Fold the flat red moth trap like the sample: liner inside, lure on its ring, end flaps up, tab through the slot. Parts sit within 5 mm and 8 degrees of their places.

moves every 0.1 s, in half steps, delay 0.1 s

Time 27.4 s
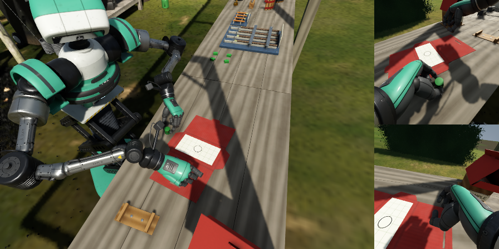C548 R495663344542586528579481442012t517528606i518566607m506543574r491540566l479539559e371632330 L468677406468587462423500563012t515472625i515434626m506457574r490460566l479461560e477641525

Lt501493497i502508497m500500497r500500497l501500497
hold
Lt500489497i501510497m500500497r500500497
Lt500489498m500500497r500500497l501500497
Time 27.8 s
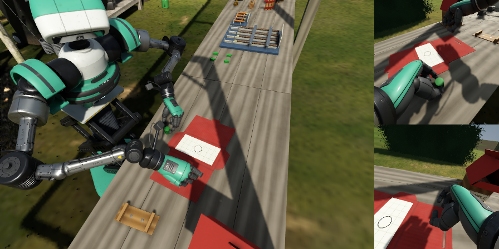C548 R495663344542586528579481442012t517528606i518566607m506543574r491540566l479539559e371632330 L468677406468587462423500563011t515472624i516436625m506456572r490460564l479461558e477641525

Lm500500497
Lt501490498m500500497r500500497
Lm500500497r500500497l500500498
hold
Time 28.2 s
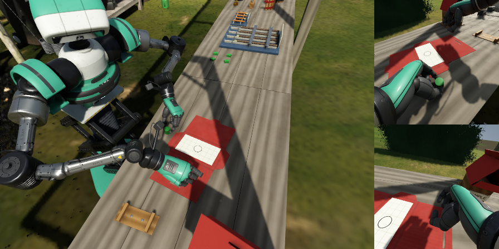C548 R495663344542586528579481442012t517528606i518566607m506543574r491540566l479539559e371632330 L468677406468587462423499563011t515471624i515436625m506456568r490460561l480461555e477641525

Lm500500497r500499497l500499498
hold
L500494500
L502486499500498500500m500499498r499499499l500499499
L518462487500486500500
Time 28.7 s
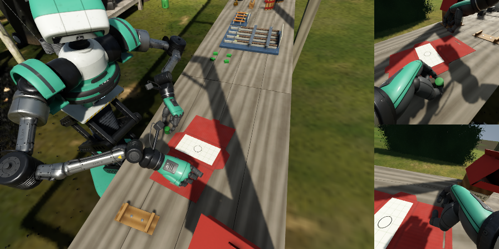C548 R495663344542586528579481442012t517528606i518566607m506543574r491540566l479539559e371632330 L468676406468587462422499563011t515471624i515436625m507456565r491459557l479460552e477641525

L536442471500474500500
R500500500 L555448454500466500500r500499499l500499499
L570464443500462500500e523504423
L575480440500462500500e519504421
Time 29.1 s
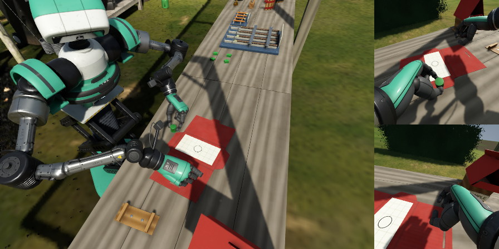C548 R495663344542586528579481442012t517528606i518566607m506543574r491540566l479539559e371632330 L478666398476587456411499546011t515471624i515436625m507455563r490459557l478459551e480641516

L575492440500464500500t500490498r500498499e512506422
L568504444500468500500e506508428
L561510452499470498500
L547518463499474498500
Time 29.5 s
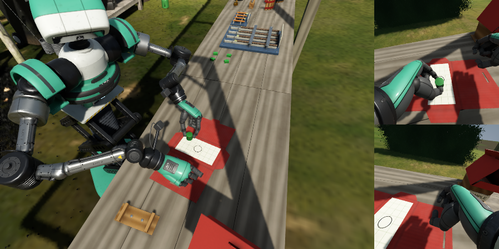C548 R495663344542586528579481442012t517528606i518566607m506543574r491540566l479539559e371632330 L494665386488587452403499522011t515471625i515436625m507455563r490457556l478458551e483642499

L533520473499482498500
L516516488500490500500
hold
hold
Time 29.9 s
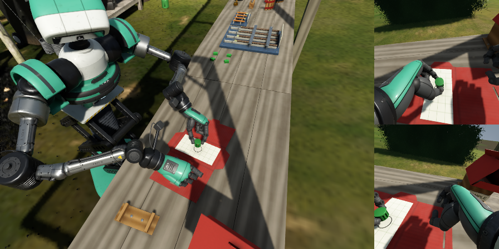C548 R495663344542586528579481442012t517528606i518566607m506543574r491540566l479539559e371632330 L500669381494587450401499511011t515471625i515436625m507455563r490457556l478458551e483644491

hold
hold
L500510503
L501522504
L500528503
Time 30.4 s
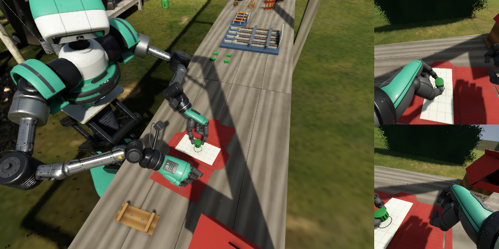C548 R495663344542586528579481442012t517528606i518566607m506543574r491540566l479539559e371632330 L500670381494587450401499511011t515471625i515436625m507455563r490457556l478458551e482645492

L500526503
L501520502
L501514502
L500508500
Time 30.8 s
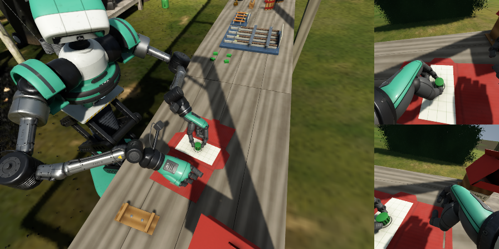C548 R495663344542586528579481442012t517528606i518566607m506543574r491540566l479539559e371632330 L501676382494587450401499511011t515471625i515436625m507455563r490457556l478458551e481647493

hold
hold
Li501509498
Lt500495499i500502500
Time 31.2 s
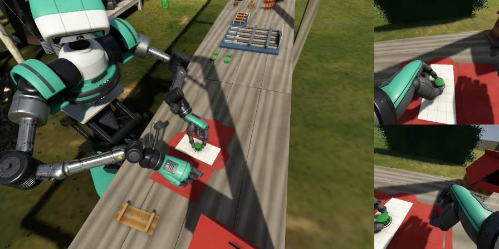C548 R495663344542586528579481442012t517528606i518566607m506543574r491540566l479539559e371632330 L501676382494587450401499511011t515471625i515436625m507455563r490457556l478458551e481647493

Lt500509502i499487503m500500502r500501502l500500501
Lt500526502i499470501m500503504r500502504l501501502
Lt499535500i499464498m500502507r500502507l501502505
Lt500532496i501472495m500500509r500502508l501502506
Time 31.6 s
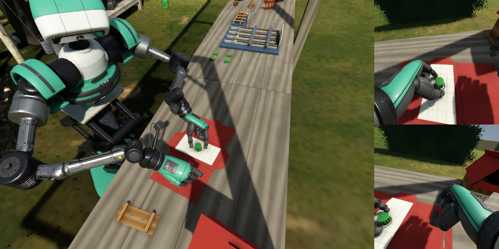C548 R495663344542586528579481442012t517528606i518566607m506543574r491540566l479539559e371632330 L501676382494587450401499511036t515486627i514415628m507457566r490458558l478459552e481647493

Lm500500506l500501504
Lm500499504r500501503
Lr500500502l500500502
hold
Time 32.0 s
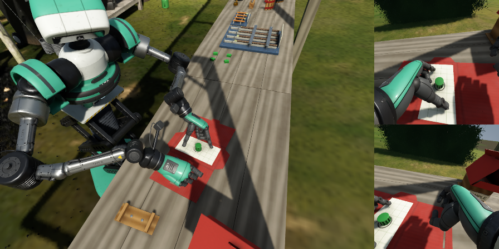C548 R495663344542586528579481442012t517528606i518566607m506543574r491540566l479539559e371632330 L501676382494587450401499511068t515511623i515398625m507457573r490460565l479461557e481647493

hold
Lt500501500l500500501
hold
hold
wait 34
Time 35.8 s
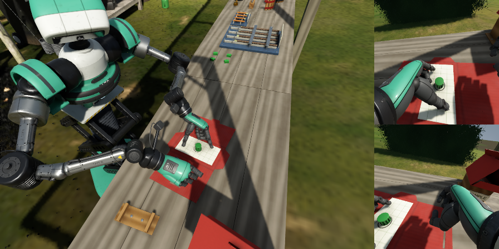C548 R495663344542586528579481442012t517528606i518566607m506543574r491540566l479539559e371632330 L501676382494587450401499511071t515512623i515396624m507456574r490460566l478461559e481647493

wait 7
R539498516498496511500 L507496512496510501500t500494502i500502501
R579496533494494522500 L515494524490520503500t500489503i500505502m500500499r500500499l500500499e505488554
R601500549493494528500 L525496531488526504500t500495501i500502500m499500500l501500500e504484566
R600508555491494529500 L524496532485528504500t500496501i500502501e500484564
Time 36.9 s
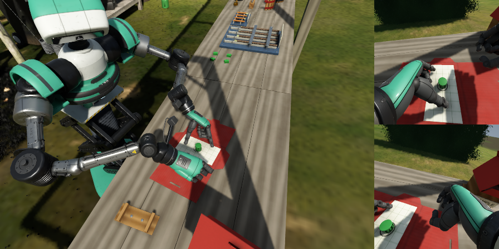C548 R505663348532591528583488445012t517528606i518566607m506543574r491540566l479539559e382631332 L502676385488584447402499521063t515506625i515400625m507456574r490460566l478461559e481646498

R591520559491492529500 L520500530485528504500t500496501i500503501m500500498r500500498l500500499
R581530559492494526500 L519504529488528504500t501500500i500498499m500500501r500500501l500500501
R565542554492494523500 L519508526488524504500t500496501i500503501m500500499r500500499l500500499
R549546549493496520500 L517510520488520504500m500500497r500500497l500500498
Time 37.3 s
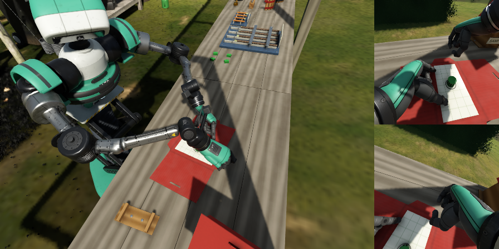C548 R523669360510596525586504450012t517528606i518566607m506543574r491540566l479539559e410627348 L506676391474578444409499541058t515503625i515403626m506457573r490460565l479461559e481643511

R534542539495496516500 L511512514492516503500r500500497
R521532529497498512500 L507510510494512502500t500504499i500496499m500500502r500500502l500500502
R510518513498500507500 L505512506t500499499i500501499
R502506503 L505516506500502500500t500495498i500506499
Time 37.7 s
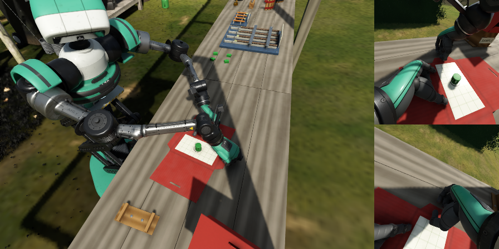C548 R529678368498597522587513452012t517528606i518566607m506543574r491540566l479539559e423626365 L509678394466574442413500550058t515502626i515403626m506457572r490460564l479461558e480642516

L505520506t499495499
L505526506t497496500i499502500m500500499r500500499l500500499
L506532508t497491501i499507501m500500497r500500497l500500497
L507536510
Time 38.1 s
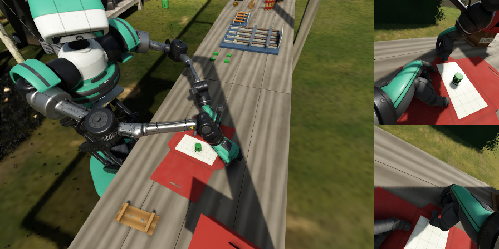C548 R529678368498598522587513452012t517528606i518566607m506543574r491540566l479539559e424626367 L509679395466573441414501551056t521502624i518406626m506456574r490460566l479461559e480642516

L506536508m500500497r500500497l501500497
L504534505506498501500m500500497r500500497l501499498
hold
Lt491490501m500500497r500499497l500500498
hold
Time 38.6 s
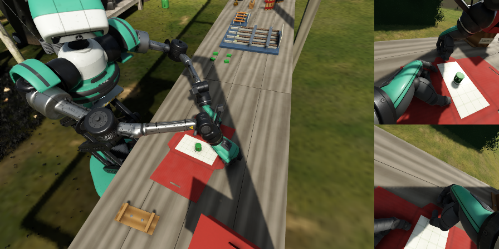C548 R529678368498598522587512452012t517528606i518566607m506543574r491540566l479539559e424626367 L510680395466573440414502551056t525503624i521407626m506456569r490460561l479460555e480642517

hold
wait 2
R508502497
hold
hold
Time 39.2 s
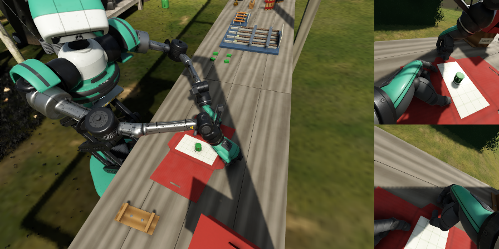C548 R529678368498598522587513452012t517528606i518566607m506543574r491540566l479539559e424626367 L510680395466573440414502551056t525503624i521407626m506456567r491459559l479460554e480642517

hold
R504508499
R506516501498498501500
R505522504
R504520502499500498500
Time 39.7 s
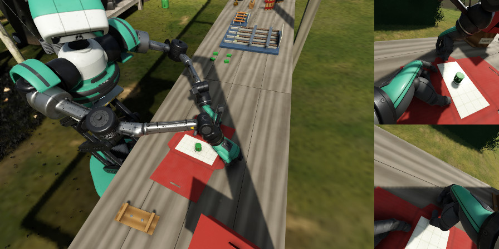C548 R529679368498598521587512452012t517528606i518566607m506543574r491540566l479539559e424626369 L510680395466573440414502551056t525503624i521407626m506456567r491459559l479460554e480642517

R504516502
R504510499500500500500
R503508500i499501501
R500506503
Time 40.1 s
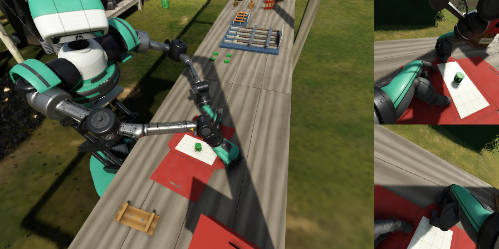C548 R530681369499598520587511452011t517528606i518565606m506543574r491540566l479539559e424628369 L510680395466573440414502551056t525502624i521407626m506456567r491459559l479460554e480642517

R495506504i499501502
R492506503
R492508503
R494508505
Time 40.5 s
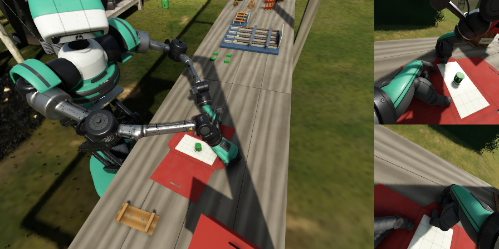C548 R528681370499598520587511452012t517528606i517566608m506543574r491540566l479539559e423628366 L510680395466573440414502551056t525502624i521407626m506456567r491459559l479460554e480642517

R495508504
hold
Ri500497500
hold
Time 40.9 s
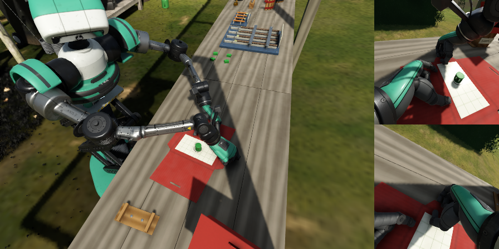C548 R527681370499598520587511452013t517528606i517569609m506543574r491540566l479539559e422629365 L510680395466573440414502551056t525503624i521407626m506456567r491459559l479460554e480642517

Ri501496499
R500508500i501495499
R502506499
R502504499i500494499
R503502500
R501500502i501494498
R500498500
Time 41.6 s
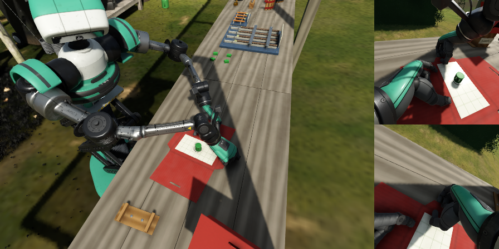C548 R528680370499598520587511452013t517528606i517568609m506543574r491540566l479539559e422628365 L510680395466573440414502551056t525503624i521407626m506456567r491459559l479460554e480642517

R500496500i501493497
R500494503
R497494502i501493496
R494492505i501492496
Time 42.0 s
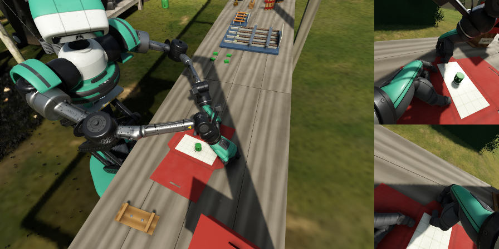C548 R527679370499598520587511452013t518528606i517568609m506543574r491540566l479539559e422628365 L510680395466573440414502551056t525503624i521407626m506456567r491459559l479460554e480642517

R490492507
R486494508i501491496
R483500510
R483506510i501493498
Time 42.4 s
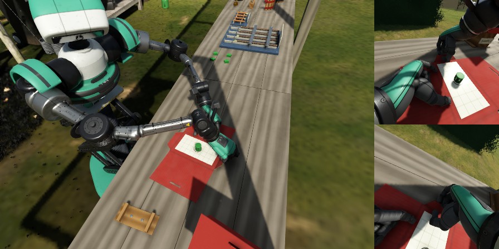C548 R526676371499598520587511452012t517528606i517566606m506543574r491540566l479539559e420627362 L510680395466573440414502551056t525503624i521407626m506456567r491459559l479460554e480642517

R483508510i500496499
R484510512i500499500
R484512512i499501501
R484512509i499502502
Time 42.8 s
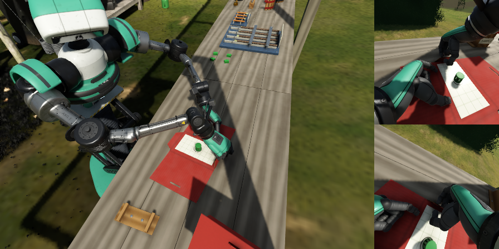C548 R522676374499598520587511452008t517528606i519559603m506543574r491540566l479539559e417629358 L510680395466573440414502551056t525503624i521407626m506456567r491459559l479460554e480642517

R488514507i499503502
R492516506i499504503
R494518505i498505503
R497516502i498505504
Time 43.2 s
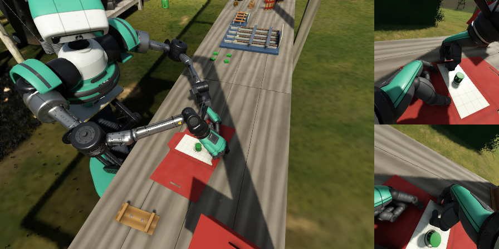C548 R518678376499598520587511452010t517528606i518561605m506543574r491540566l479539559e415631355 L510680395466573440414502551056t525503624i521407626m506456567r491459559l479460554e480642517

R502514499501500502500i498505504
hold
Ri499504503
Ri498505503
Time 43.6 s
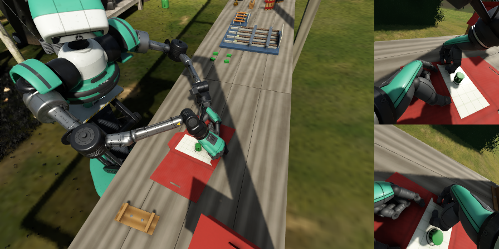C548 R517679376499598520587511452011t517528606i518564607m506543574r491540566l479539559e414631355 L510680395466573440414502551056t525502624i521407626m506456567r491459559l479460554e480642517

hold
hold
Ri498505502
hold
Ri498505502
hold
R503508498
hold
Ri499504503
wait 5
R505506496
R506498495
R511490494i499503502
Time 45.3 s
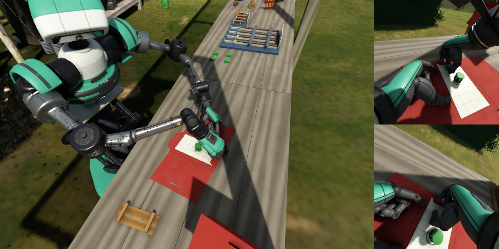C548 R517679376499598520587511452012t517528606i517567608m506543574r491540566l479539559e414631355 L510680395466573440414502551056t525502624i521407626m506456567r491459559l479460554e480642517

R512482493i499501500
R511480494
R508478497i500499499e506482501
R490474500499500498500i500497499e490484483
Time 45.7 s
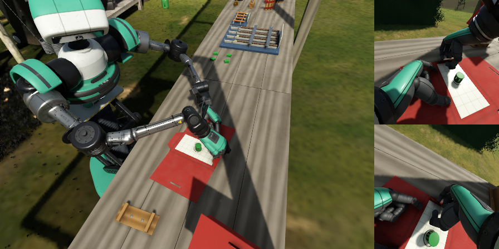C548 R519675375498598521587512452014t517528606i517570610m506543574r491540566l479539559e416630356 L510680395466573440414502551056t525502624i521407626m506456567r491459559l479460554e480642517

R452472503496502495500i501497498e460494453
R422476513495502494500i501497498e438504436
R407480526497500492500e434506442
R405490540497500492500e438508454 L501532504
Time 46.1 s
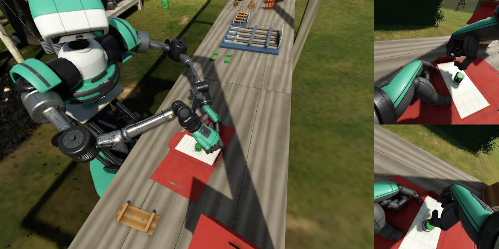C548 R509668376502598518587507451012t517528606i517567608m506543574r491540566l479539559e408628347 L510680395466573440414502551056t525502624i521407626m506456567r491459559l479460554e480642517

R408500551495502494500e449510465 L498532504
R414512556495502494500e461514477 L495532504
R423524557496502495500e470518487 L495532504
R436534555496500495500e482520496 L494532502
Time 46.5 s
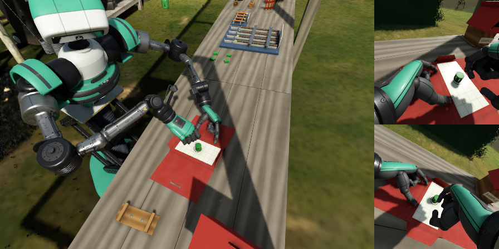C548 R489668387509599514586499450012t517528606i518566607m506543574r491540566l479539559e397630339 L510680395466573441414502552055t525501624i521405626m506456567r491459559l479460554e480642517

R454546549498500494500
R473548537498500494500
R491544524498500497500 L497532502
R501532514
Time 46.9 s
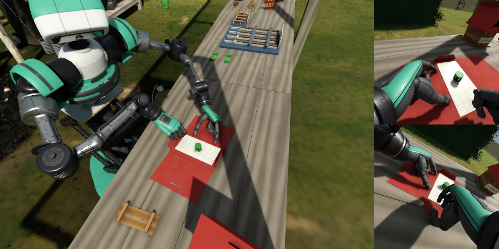C548 R479676397515598511586493449012t517528606i518566607m506543574r491540566l479539559e394636339 L509680395466573441414502551054t525499624i521404626m506456567r491459559l479460554e480642517

R504516505
R503506500500500500500
hold
hold
